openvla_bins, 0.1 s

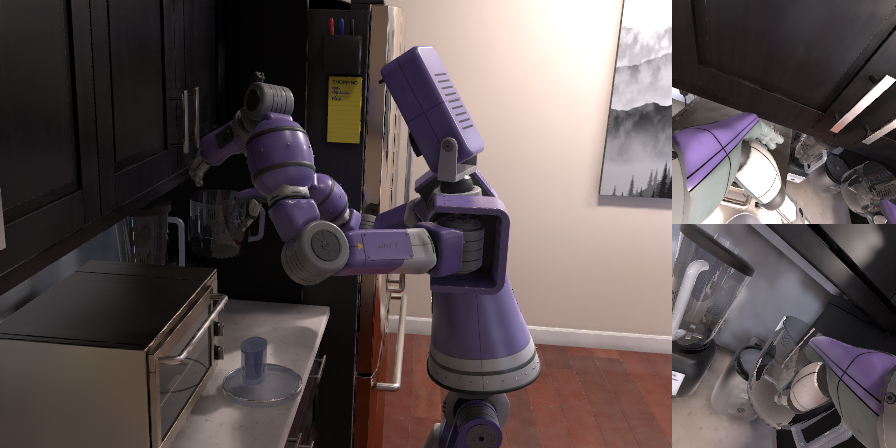R -250 9 1936, -29 89 35, -88 -39 27, 0, tips 16 45 124, 20 59 123, 4 54 125, -12 54 121. L -228 -124 1496, -2 39 92, 95 -29 14, 96, tips 15 12 123, 21 -106 124, 4 -106 125, -13 -107 122. Camera 796, 3 -96 -26

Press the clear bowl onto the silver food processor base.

128 128 128 128 128 128 0 128 128 128 128 128 128 128 128 128 128 128 128 128 128 128 128 128 128 255 128 128 128 128 128 128 128 128 128 128 128 128
